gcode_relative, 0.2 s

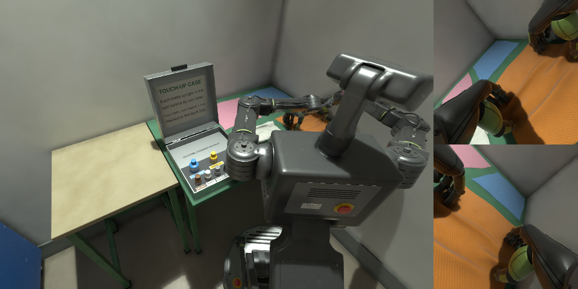R 636 -241 815, 4 -3 -100, 83 56 2, 61, tips 15 8 124, 21 84 125, 4 84 126, -12 85 122, -28 87 110. L 535 -87 815, 0 0 -100, -96 -27 0, 42, tips 14 -17 124, 21 -73 125, 4 -74 125, -12 -69 122, -27 -71 109. Base. Camera -380 262 1497, 73 5 -68, 7 -100 -1

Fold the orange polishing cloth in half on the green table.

T1 G91 G1 X1.0 Y1.3 Z-0.1 A0.0 B0.0 C0.0 S49.9
T2 G91 G1 X0.0 Y0.0 Z0.0 A0.0 B0.0 C0.0 S38.5
